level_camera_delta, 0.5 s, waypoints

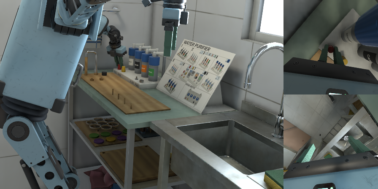R 96 190 1140, 0 100 0, 19 0 98, 110. L -103 482 2231, 21 93 30, 83 0 -56, 18. Base. Camera 543, 2 28 96, 100 -6 0

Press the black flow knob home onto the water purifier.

R500500500 L500501500500500501515
